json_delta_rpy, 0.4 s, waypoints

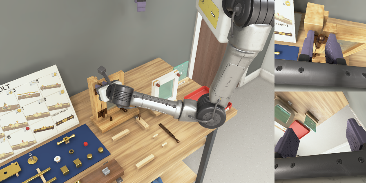R 298 -343 438, 0 0 -100, 0 -100 0, 94. L 507 23 237, 47 -79 -39, -86 -51 -1, 25. Camera 461 921 977, -9 -75 -65, -99 12 0

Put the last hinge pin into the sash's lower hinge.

{"right": {"position": {"x": -0.2, "y": 0.6, "z": -0.3}}, "left": {"position": {"x": -118.6, "y": 31.2, "z": -105.9}, "rotation": {"roll": -0.3, "pitch": 0.5, "yaw": 0.1}, "grip": 0.30}}
